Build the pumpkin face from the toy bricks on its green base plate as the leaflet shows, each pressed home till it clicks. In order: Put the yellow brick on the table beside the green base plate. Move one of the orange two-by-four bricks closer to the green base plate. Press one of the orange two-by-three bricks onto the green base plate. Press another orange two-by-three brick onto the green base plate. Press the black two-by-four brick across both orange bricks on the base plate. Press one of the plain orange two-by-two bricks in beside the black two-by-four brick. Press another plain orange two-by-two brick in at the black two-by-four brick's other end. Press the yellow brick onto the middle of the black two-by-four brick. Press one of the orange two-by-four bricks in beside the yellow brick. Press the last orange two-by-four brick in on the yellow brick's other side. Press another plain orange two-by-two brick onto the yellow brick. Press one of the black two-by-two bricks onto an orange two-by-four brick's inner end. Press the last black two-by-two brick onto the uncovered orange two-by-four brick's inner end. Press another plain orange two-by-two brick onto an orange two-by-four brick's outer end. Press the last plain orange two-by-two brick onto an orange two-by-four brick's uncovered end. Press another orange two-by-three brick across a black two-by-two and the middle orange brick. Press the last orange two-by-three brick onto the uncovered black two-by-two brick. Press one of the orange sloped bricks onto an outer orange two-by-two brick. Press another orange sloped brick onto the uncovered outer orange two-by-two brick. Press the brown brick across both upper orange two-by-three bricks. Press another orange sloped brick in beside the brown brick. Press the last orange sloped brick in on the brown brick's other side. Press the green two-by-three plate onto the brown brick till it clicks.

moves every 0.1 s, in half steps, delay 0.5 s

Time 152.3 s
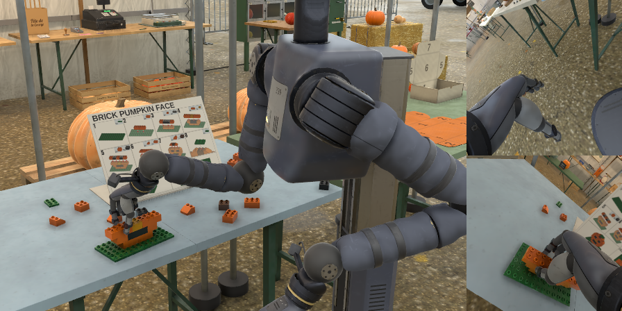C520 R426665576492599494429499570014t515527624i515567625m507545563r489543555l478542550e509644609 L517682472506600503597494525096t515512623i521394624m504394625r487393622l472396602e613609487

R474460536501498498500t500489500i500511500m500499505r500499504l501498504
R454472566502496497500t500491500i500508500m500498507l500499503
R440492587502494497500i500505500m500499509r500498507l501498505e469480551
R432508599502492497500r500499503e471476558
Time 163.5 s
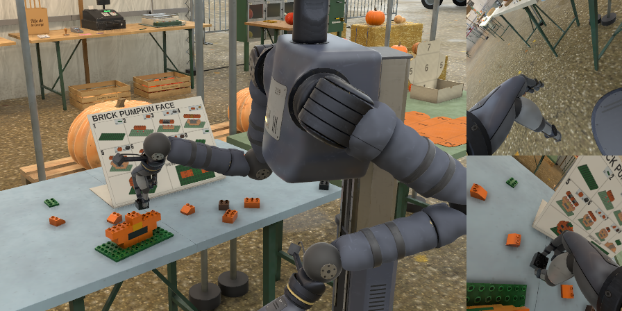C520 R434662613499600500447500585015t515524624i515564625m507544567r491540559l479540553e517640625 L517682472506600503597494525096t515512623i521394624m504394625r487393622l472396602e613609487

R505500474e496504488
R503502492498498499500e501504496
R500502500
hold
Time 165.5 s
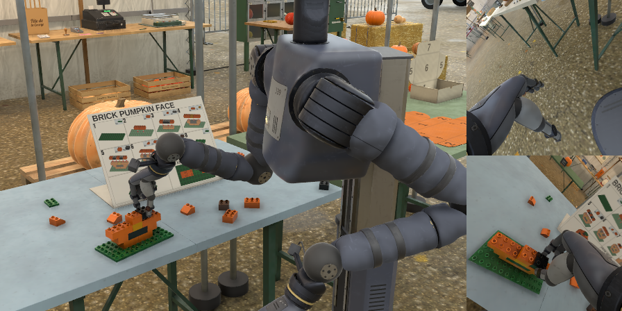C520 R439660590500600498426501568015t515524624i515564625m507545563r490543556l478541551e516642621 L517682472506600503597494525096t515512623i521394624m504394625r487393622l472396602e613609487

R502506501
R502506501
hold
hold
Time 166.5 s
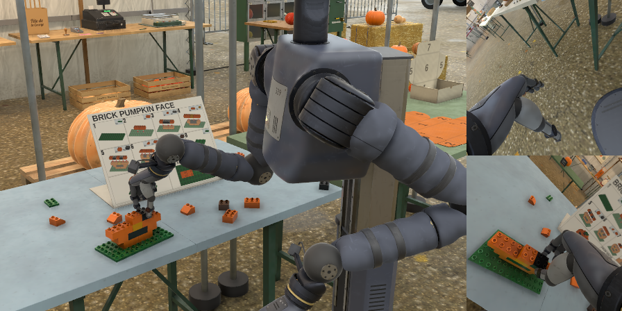C520 R439660590500600498426501568015t515524624i515564625m507545563r490543556l478541551e516642620 L517682472506600503597494525096t515512623i521394624m504394625r487393622l472396602e613609487

R505454551500496500500t500491500i500513500m500499506r500496503l501497503e497482544
R508464589500492500500t500494500m500500507r500499505l500498505
R511476618500490500500t500498500m500500506r500499504l500499503
R515482630500490500500m500500505r500501505l500500502
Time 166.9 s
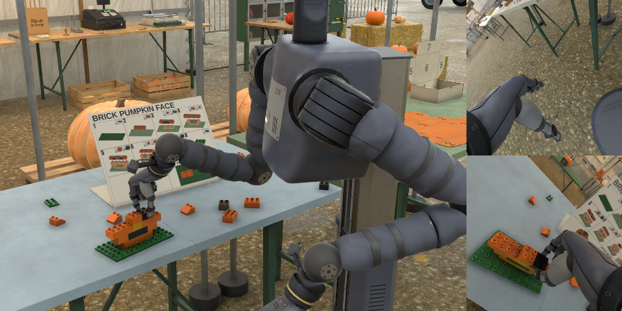C520 R439660590501600499426501568020t515521624i515566626m507545563r490543556l478541551e516642620 L517682472506600503597494525096t515512623i521394624m504394625r487393622l472396602e613609487

R518486632500490500500m500499504l501500502
R519486630502488501500r500500503
R526484630502488501500r500500502l501500502
R536484630502490501500t500501500l500500502
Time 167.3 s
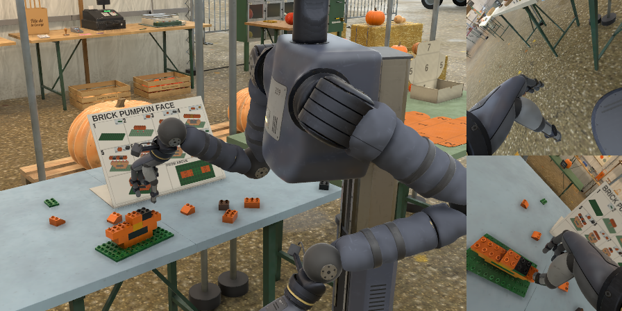C520 R440651603501600498424502564033t515513624i515579626m507544569r490541560l478539555e519637633 L517682472506600503597494525096t515512623i521394624m504394625r487393622l472396602e613609487

R543482627502490501500r500499501
R547482625502490501500r500499501l500500501
R557482620502490501500l500500501
R569482613502490501500
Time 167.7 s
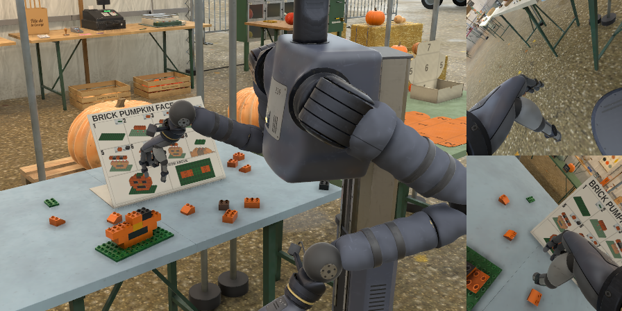C520 R443648628501600498419502559033t515514624i515580626m507543574r490541564l479539557e532629644 L517682472506600503597494525096t515512623i521394624m504394625r487393622l472396602e613609487

R579480605502488501500
R589482597500488500500
R600494585501490498500e557496461
R608510572503490499500e551512445
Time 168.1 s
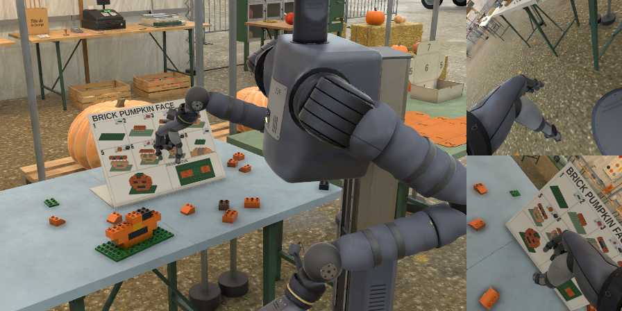C520 R453644658501600499414501551032t515514624i515580626m507543574r490540566l479539559e553617650 L517682472506600503597494525096t515512623i521394624m504394625r487393622l472396602e613609487

R615526555502490501500e544524431
R619536541500490500500e544514433
R623542529500492500500e535520429
R627540519501492498500e532516430
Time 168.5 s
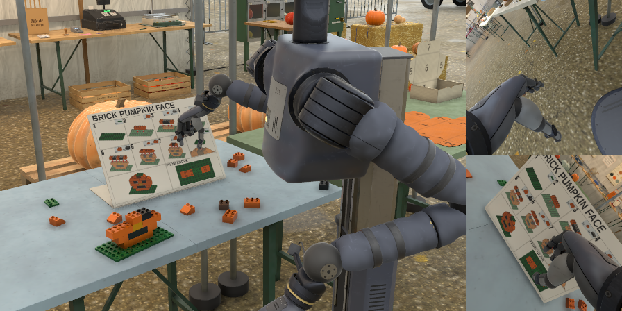C520 R467641678500600499410501544032t515514624i515580626m507543574r490540566l478539560e564611648 L517682472506600503597494525096t515512623i521394624m504394625r487393622l472396602e613609487

R628538503501490498500e538504432
R628536491501490498500e543490435
R629534487500492500500
R628532484500494500500e523498441
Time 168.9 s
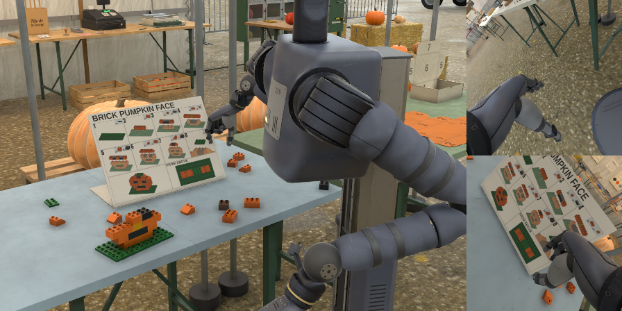C520 R491645690500600499407500538032t515514624i515580626m507543574r490540566l478539560e574615635 L517682472506600503597494525096t515512623i521394624m504394625r487393622l472396602e613609487

R626532476501494498500e509510439
R622534468501494498500e494526441
R621532463501494498500e477538448
R615530461498494499500e465544462
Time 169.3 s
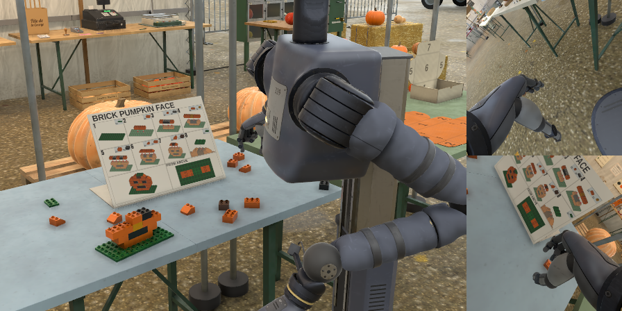C520 R518653692500600500405500532032t515514624i515580626m507543574r490540566l478539560e582616621 L517682472506600503597494525096t515512623i521394624m504394625r487393622l472396602e613609487

R603526465e464538478
R586526471e468532491
R565528478499498497500e474524500
R543528485e479516506
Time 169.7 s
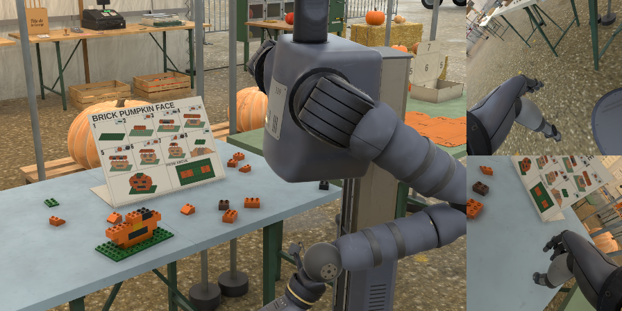C520 R549661687500600501404499528032t515514624i515580626m507543574r490540566l478539560e584620605 L517682472506600503597494525096t515512623i521394624m504394625r487393622l472396602e613609487

R521516494e487508506
R504506501e495504504
hold
R499500502500500500500
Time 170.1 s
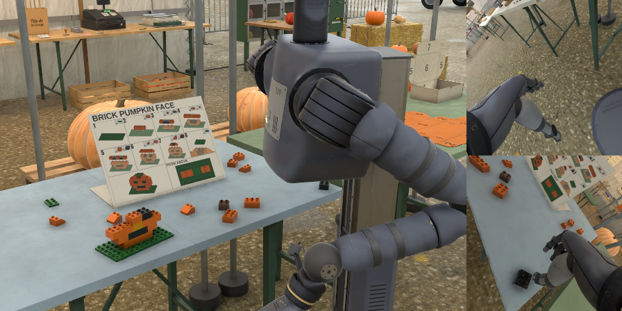C520 R570667679499600500403499526032t515514624i515580626m507543574r490540566l478539560e577627601 L517682472506600503597494525096t515512623i521394624m504394625r487393622l472396602e613609487

hold
hold
R505498496500498500500
R510498492e496502499
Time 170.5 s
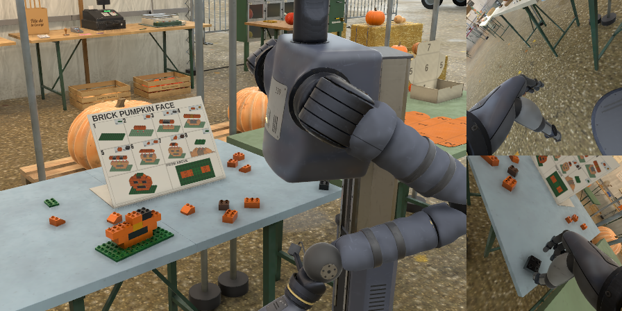C520 R574670678500600500403500525032t515514624i515580626m507543574r490540566l478539560e575628602 L517682472506600503597494525096t515512623i521394624m504394625r487393622l472396602e613609487

R509500494e494504501
hold
hold
hold
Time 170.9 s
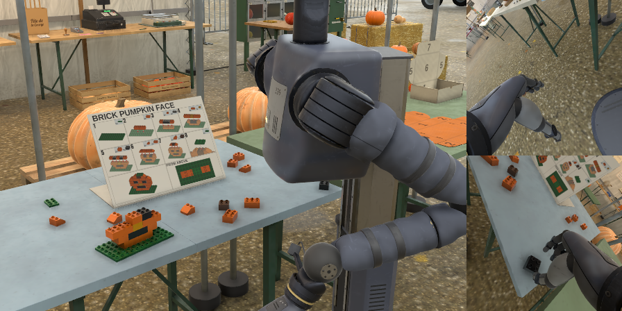C520 R574670678500600500403500524032t515514624i515580626m507543574r490540566l478539560e575628602 L517682472506600503597494525096t515512623i521394624m504394625r487393622l472396602e613609487

R498514499t500505500i500495500e485510504
R499528497e474518507
R498532499t500505500i500494500e473518508
R500526500t500504500i500493500e480514508
R500516500t500504500i500493500e486510507
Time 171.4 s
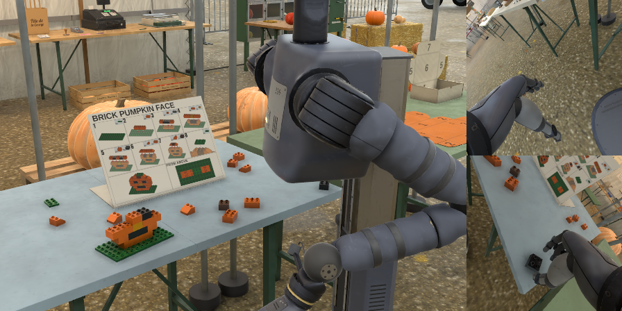C520 R575670677500600500403500524032t515514624i515580626m507543574r490540566l478539560e575628602 L517682472506600503597494525096t515512623i521394624m504394625r487393622l472396602e613609487

Rt500504500i500493500e487508506
R500502500t500504500i500493500
Rt500505500i500493500
Rt501507499i501491498
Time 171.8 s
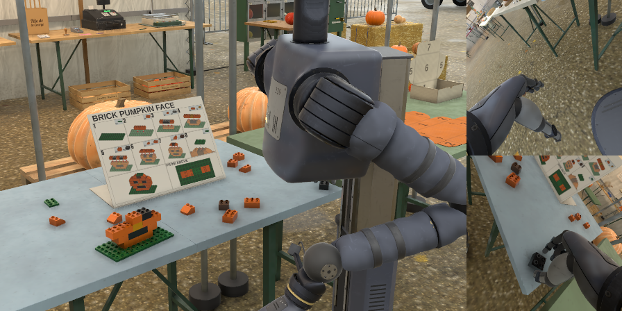C520 R575675677500600500403500524024t515519624i515574626m507543574r490540566l478539560e570632604 L517682472506600503597494525096t515512623i521394624m504394625r487393622l472396602e613609487

Rt502521494i504479492m500500498r500500498l501501498
Rt503533488i506468485m500500497r500500497
R500496500t504537485i507466483m500500497r500500497l501500497
R494470501t504537485i506465483m500500497r500500497l500500497
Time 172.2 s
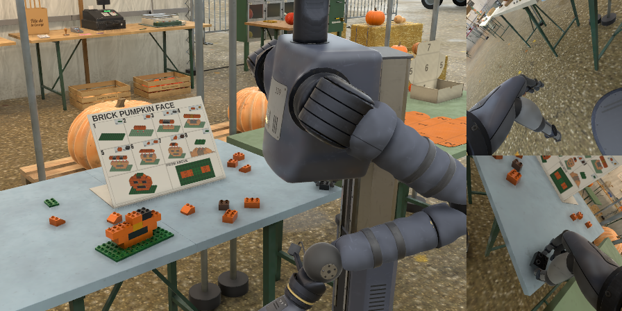C520 R575676677500600500403500524018t515523625i515567626m507543574r490540566l478539560e568633604 L517682472506600503597494525096t515512623i521394624m504394625r487393622l472396602e613609487

R482446505m500500497r500500497
R444448516500504500500m500500497r500500497l500500498
R406462526500508500500m500500497r500500497l500501498
R380474533500510500500
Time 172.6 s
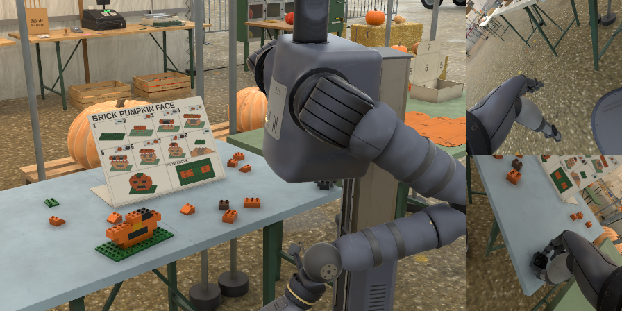C520 R575676677500600500403500524015t515524624i516564626m507543571r490540564l479540558e568633604 L517682472506600503597494525096t515512623i521394624m504394625r487393622l472396602e613609487

R369480535500510500500m500500497r500501497l500501498
R364484535500512500500
R365482530499512502500
R364480520499512502500m500501498r499501499l500501498e428524517
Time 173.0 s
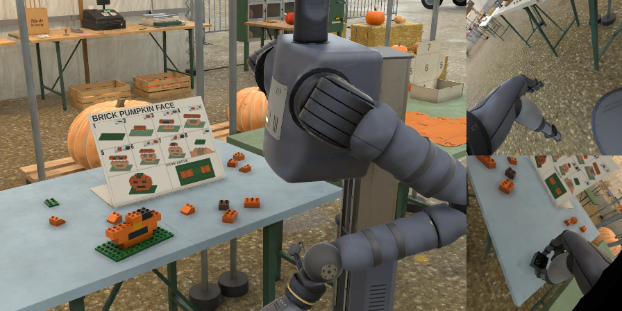C520 R564666680500600500404500527014t515525624i515564625m507543567r490540560l479540554e565634605 L517682472506600503597494525096t515512623i521394624m504394625r487393622l472396602e613609487

R364478510502512501500e423524511
R362478505502512501500e423520507
R363478500500512500500r500502499e425514508
R365478490500510500500e425512501
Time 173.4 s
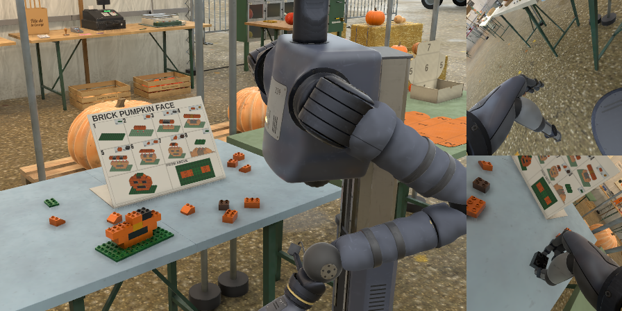C520 R535663687500600500406500534014t515525624i515564625m507543565r491541557l478541552e553639609 L517682472506600503597494525096t515512623i521394624m504394625r487393622l472396602e613609487

R366476478502510501500e426510492
R368476463502512501500e426508482
R371476453500512500500e426506475
R377480440500510500500e429502465
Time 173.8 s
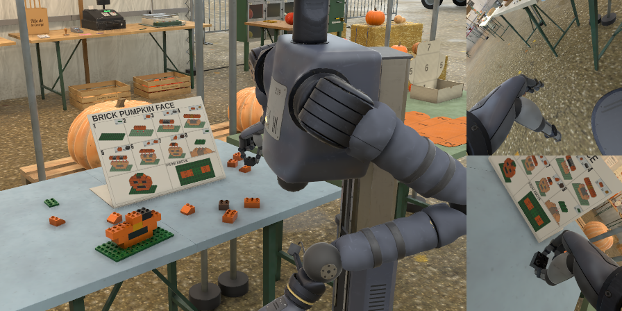C520 R506658688500600500410500543015t515525624i515564625m507544563r490542556l478542551e537644611 L517682472506600503597494525096t515512623i521394624m504394625r487393622l472396602e613609487

R384484428499510502500e436500452
R393490415499510502500e445500435
R403494404502510501500e469500434
R412496394502508501500e511502454
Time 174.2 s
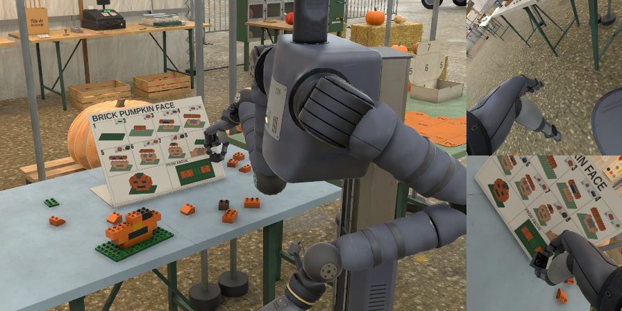C520 R482654683500600500413500549015t515525624i515564625m507544563r490543556l478542550e525645609 L517682472506600503597494525096t515512623i521394624m504394625r487393622l472396602e613609487

R421496388500508500500e538504482
R433498381499508502500e546504499
R444500374499508502500e539504509
R449500370497506501500e527502520
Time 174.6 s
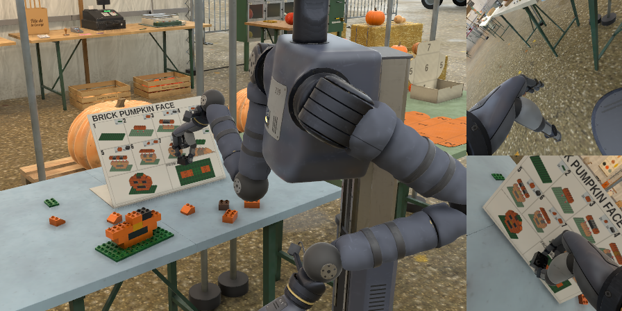C520 R458651666500600500417500556015t515525624i515564625m507544563r490543556l478542550e511645599 L517682472506600503597494525096t515512623i521394624m504394625r487393622l472396602e613609487

R451498367497506501500e508498532
R460500365497506501500e493498536
R471502363499506502500e477496538
R477502365500504500500e466496523
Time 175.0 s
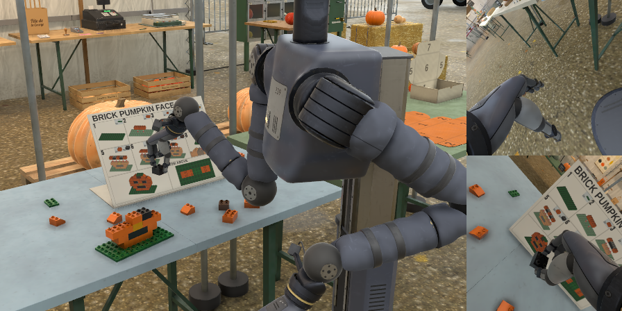C520 R441650639500600501421499562015t515525624i515564625m507544563r490543556l478542550e519646594 L517682472506600503597494525096t515512623i521394624m504394625r487393622l472396602e613609487

R482504368498504499500e460496481
R483504381e465498448
R486504397497502501500e472498441
R490510424e485498454
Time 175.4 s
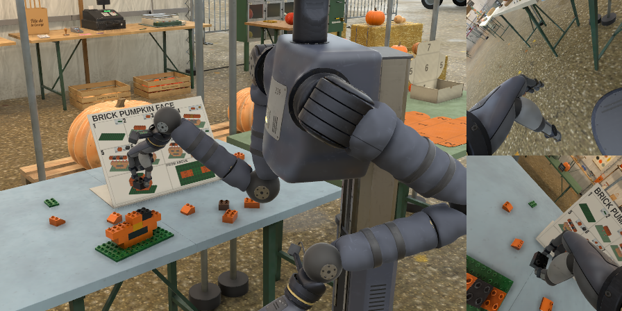C520 R432650610500600501424499565015t515525624i515564625m507544563r490543556l478542550e518646601 L517682472506600503597494525096t515512623i521394624m504394625r487393622l472396602e613609487

R494516448e494498470
R496512473e498498484
Re499498494
hold
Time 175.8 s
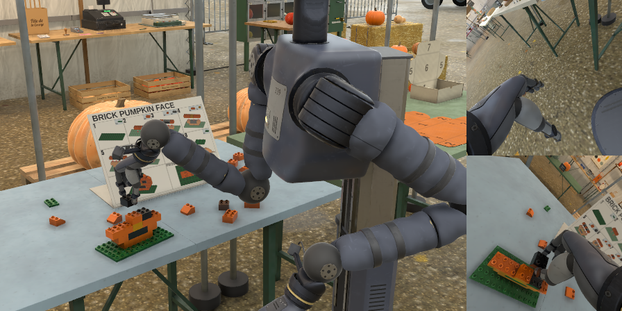C520 R429650587500600501426499567015t515525624i515564625m507544563r490543556l478542550e512646597 L517682472506600503597494525096t515512623i521394624m504394625r487393622l472396602e613609487

hold
R501508503498500499500
R498516503
R499524502498502499500
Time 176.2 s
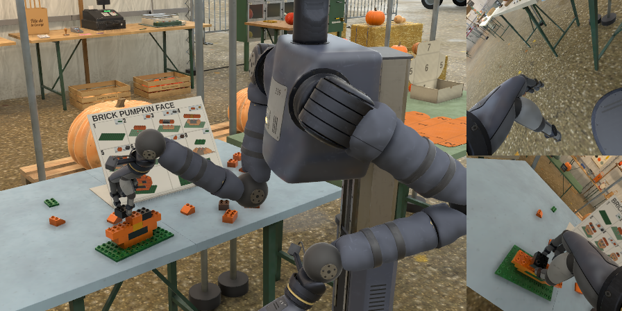C520 R428653578500600500426500567015t515525624i515564625m507544563r490543556l478542550e510645589 L517682472506600503597494525096t515512623i521394624m504394625r487393622l472396602e613609487

R501526503
R502522501
R501514503
R502510501
R502510501
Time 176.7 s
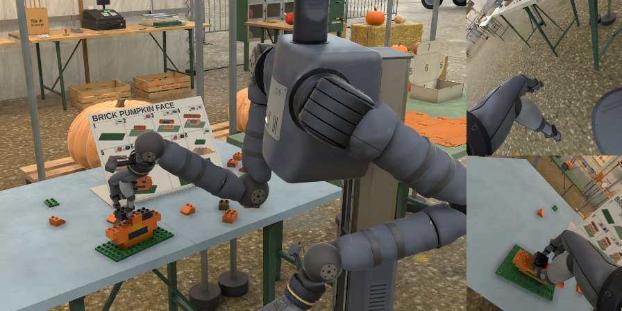C520 R428656578500600499426501568015t515525624i515564625m507544563r490543556l478542550e512645590 L517682472506600503597494525096t515512623i521394624m504394625r487393622l472396602e613609487

R500512500
R500516500
R500520500
R500520500
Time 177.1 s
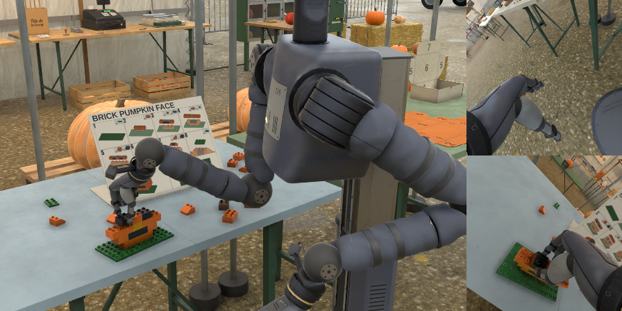C520 R428659578500600499427501568015t515525624i515564625m507544563r490543556l478542550e514646590 L517682472506600503597494525096t515512623i521394624m504394625r487393622l472396602e613609487

hold
hold
R500510500
R500506500
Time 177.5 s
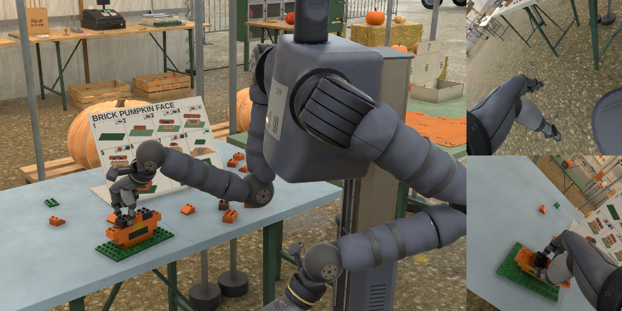C520 R428661578499600499427500568015t515525624i515564625m507544563r490543556l478542550e515646590 L517682472506600503597494525096t515512623i521394624m504394625r487393622l472396602e613609487

R500506500
hold
hold
R500502500t501519495i503481494
R500500500t500499500i500499500
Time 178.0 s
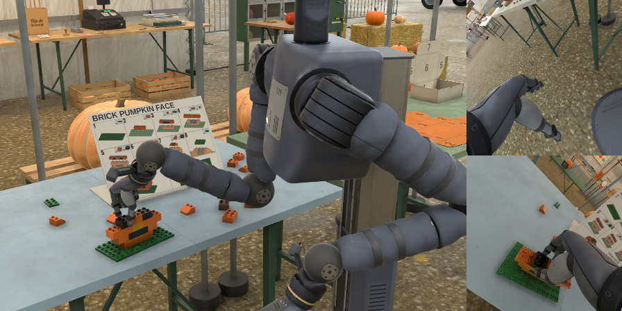C520 R428661578500600499427501568015t515525624i515564625m507544563r490543556l478542550e514646590 L517682472506600503597494525096t515512623i521394624m504394625r487393622l472396602e613609487

R500500500t500498500i500501500
R500494500t500498500i500502500
R500470500t500497500i500503500
R503448507t500494500i500508500m500499503r500499502l500499501
R520450539t500491500i500513500m500499506r500497503l501498505e495498523
R537468575t500494500i500510500m499499507r500499505l500499504e522502550
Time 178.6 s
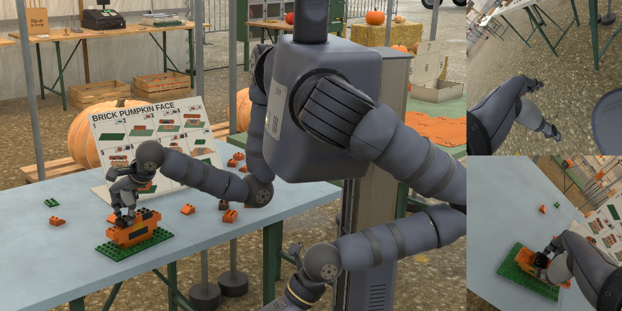C520 R428660578500600499427501568016t515524624i515565626m507544563r490543556l478542550e514646590 L517682472506600503597494525096t515512623i521394624m504394625r487393622l472396602e613609487

R551484604m499500506r500499503l501498504
R560492616m500500505r500500502l500499504e563500578
R562494620t500501500r500500502l501499504e568490603
R560496619m500500502r500500502l500501503e575482600
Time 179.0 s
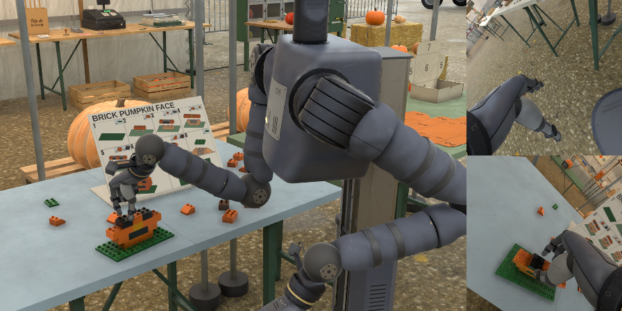C520 R429653579500600499427501568025t515518624i515572626m507544565r490542557l478541551e512645591 L517682472506600503597494525096t515512623i521394624m504394625r487393622l472396602e613609487

R559496621r500500502l501500502e582480561
R560496619r500500502
R563496619r500500502
R563496619r500500502
